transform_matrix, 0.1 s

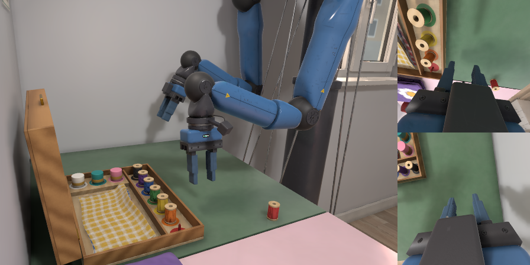R 410 -209 147, 46 0 -89, 0 -100 0, 38. L 466 195 88, 0 17 -99, -100 0 0, 40. Base. Camera 814 795 410, -46 -84 -29, -88 47 5
right matrix: 0.890 -0.002 0.456 0.410 -0.002 -1.000 0.000 -0.209 0.456 -0.001 -0.890 0.147; gripper: 0.038
left matrix: -0.001 -1.000 0.001 0.466 -0.985 0.001 0.170 0.195 -0.170 -0.001 -0.985 0.088; gripper: 0.040
base: 0.000 0.000 0.000

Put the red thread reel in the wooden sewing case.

right matrix: 0.890 -0.002 0.457 0.410 -0.002 -1.000 0.000 -0.209 0.457 -0.001 -0.890 0.147
left matrix: -0.001 -1.000 -0.003 0.435 -0.985 0.000 0.173 0.219 -0.173 0.003 -0.985 0.088
